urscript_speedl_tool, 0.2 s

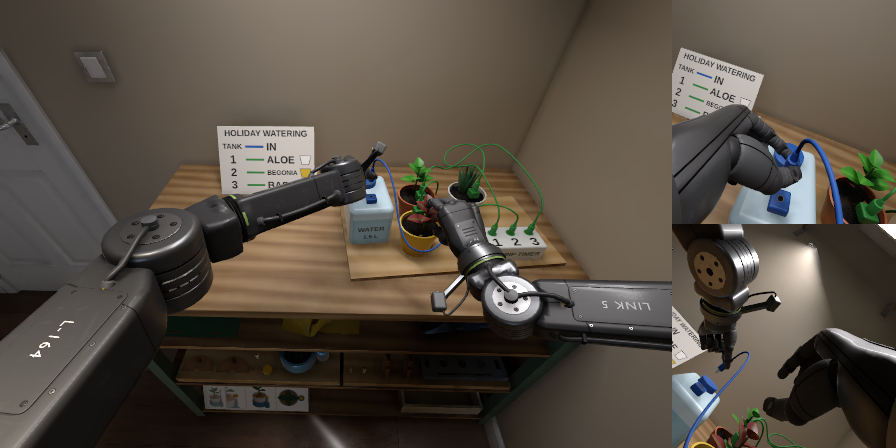R 171 364 408, -11 53 84, -24 -84 49, 14, tips 13 21 104, 13 58 106, 5 37 62, -8 34 55, -18 33 50. L 78 399 592, 66 59 46, 58 0 -82, 2, tips 13 -28 104, 14 -50 106, 6 -37 56, -8 -35 50, -18 -34 45. Base. Head -5 43. Camera 614, 0 68 73, 100 0 0

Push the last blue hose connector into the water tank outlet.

speedl(in_tool([0.000, 0.000, 0.000, 0.00, 0.00, 0.00]), a=5) # right
rq_move(210) # right
set_thumb([0.000, 0.000, 0.000]) # right
set_index([0.000, 0.000, 0.000]) # right
set_middle([0.000, 0.000, 0.000]) # right
set_ring([0.000, 0.000, 0.000]) # right
set_little([0.000, 0.000, 0.000]) # right
speedl(in_tool([-0.044, 0.003, 0.035, 0.00, 0.00, 0.00]), a=5) # left
rq_move(255) # left
set_thumb([0.000, 0.017, 0.008]) # left
set_index([-0.002, -0.011, 0.009]) # left
set_middle([0.000, -0.003, -0.008]) # left
set_ring([0.000, -0.002, -0.005]) # left
set_little([-0.001, -0.005, -0.006]) # left
set_base([0.000, 0.000, 0.00])
set_head([0.00, 0.00])
